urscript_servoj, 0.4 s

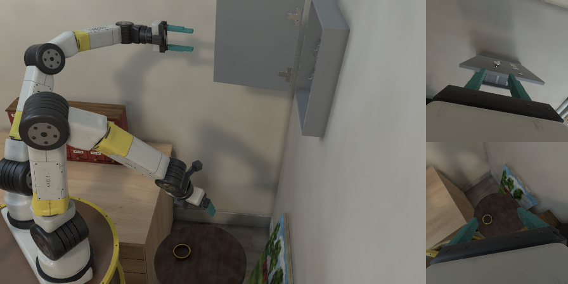R joints 78 -6 50 133 35 30 101, 483 -276 1045, 46 14 -87, 37 -93 4, 107. L joints 29 29 21 68 75 61 -8, 791 163 1394, 62 -79 0, 0 0 100, 60. Camera -103 -1005 1999, 53 60 -59, 77 -64 3
servoj([1.3623, -0.1008, 0.8811, 2.3245, 0.6181, 0.5206, 1.7581]) # right
rq_move(7) # right
servoj([0.5069, 0.5116, 0.3641, 1.1798, 1.3030, 1.0628, -0.1357]) # left
rq_move(115) # left

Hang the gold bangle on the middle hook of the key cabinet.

servoj([1.2103, 0.2637, 0.9184, 2.4472, 0.4906, 0.0617, 1.8519]) # right
servoj([0.5069, 0.5130, 0.3640, 1.1777, 1.3016, 1.0651, -0.1347]) # left
